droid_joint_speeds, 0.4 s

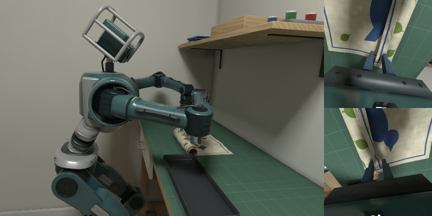R joints 83 34 -80 109 87 -98 -15, 416 -102 52, 0 1 -100, 100 -2 0, 23. L joints 100 33 -99 108 97 -83 -16, 420 96 53, 1 -1 -100, -100 0 -1, 23. Torso joints 252. Base. Camera 68 -1066 396, 18 96 -19, 98 -18 4

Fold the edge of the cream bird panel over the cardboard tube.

[0.00, -0.03, 0.00, -0.09, -0.01, 0.00, -0.06, 0.60, -0.01, -0.02, 0.00, -0.09, 0.00, -0.01, -0.07, 0.60, 0.000, 0.000, 0.000, 0.000]
